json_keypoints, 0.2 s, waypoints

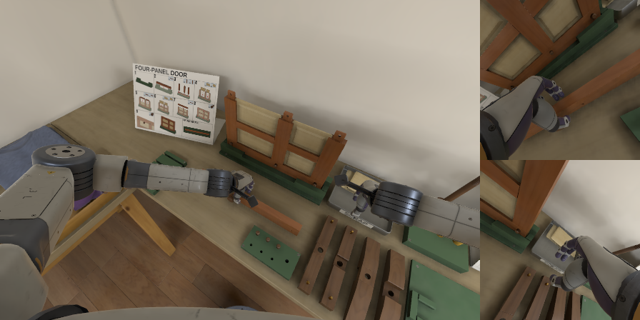R 437 -322 142, 0 0 -100, 87 -50 0, 39, tips 15 20 124, 24 74 126, 6 74 125, -10 41 66, -21 39 60. L 506 22 45, -1 0 -100, -87 50 1, 42, tips 15 -18 124, 23 -76 126, 6 -75 126, -10 -40 66, -22 -39 59. Base. Head 4 50. Camera 127 5 697, 64 5 -77, 7 -100 0
{"right": {"points": [436.9, -321.8, 262.2, 411.1, -306.9, 142.3, 462.2, -336.1, 142.1], "thumb": [15.1, 19.9, 124.5], "index": [23.9, 73.7, 125.7], "middle": [6.3, 73.8, 125.5], "ring": [-9.7, 40.5, 65.9], "little": [-21.3, 39.0, 59.9]}, "left": {"points": [506.6, 21.8, 165.2, 479.0, 37.1, 45.3, 532.8, 6.3, 45.0], "thumb": [14.9, -18.4, 124.1], "index": [23.1, -75.6, 125.5], "middle": [6.4, -75.3, 125.5], "ring": [-9.6, -40.2, 66.1], "little": [-21.5, -39.2, 59.2]}, "base": [0.0, 0.0, 0.000], "head": [0.071, 0.874]}

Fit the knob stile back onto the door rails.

{"right": {"points": [436.8, -321.7, 262.3, 411.0, -306.8, 142.4, 462.2, -336.0, 142.3], "thumb": [15.2, 20.0, 124.5], "index": [23.8, 73.9, 125.1], "middle": [5.5, 73.7, 125.3], "little": [-21.1, 39.0, 60.0]}, "left": {"points": [505.7, 21.9, 151.5, 478.3, 37.0, 31.6, 532.1, 6.3, 31.4], "thumb": [14.9, -18.5, 124.1], "index": [22.9, -76.1, 125.6], "ring": [-9.6, -39.7, 65.5], "little": [-21.4, -39.3, 59.2]}, "base": [-0.1, 0.0, 0.000]}
